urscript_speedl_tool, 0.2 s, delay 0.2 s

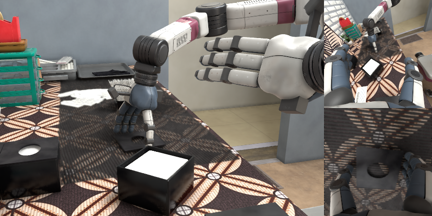R -74 353 846, -19 98 -8, -53 -4 85, 122, tips 0 -71 145, 23 69 147, 0 69 147, -23 69 146. L 134 115 505, -31 28 91, 90 40 18, 126, tips 0 76 145, 23 -74 147, 0 -74 147, -23 -74 147. Camera 1196, 0 31 95, 100 0 0

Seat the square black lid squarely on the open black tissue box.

speedl(in_tool([0.001, -0.001, 0.000, 0.00, 0.00, 0.00]), a=5) # right
rq_move(10) # right
set_thumb([0.000, 0.012, 0.000]) # right
set_index([0.000, -0.010, 0.000]) # right
set_middle([0.000, -0.008, 0.000]) # right
set_ring([0.000, -0.012, 0.000]) # right
speedl(in_tool([0.000, 0.000, -0.001, 0.00, 0.00, 0.00]), a=5) # left
rq_move(0) # left
set_thumb([0.000, 0.000, 0.000]) # left
set_index([0.000, 0.000, 0.000]) # left
set_middle([0.000, 0.000, 0.000]) # left
set_ring([0.000, 0.000, 0.000]) # left
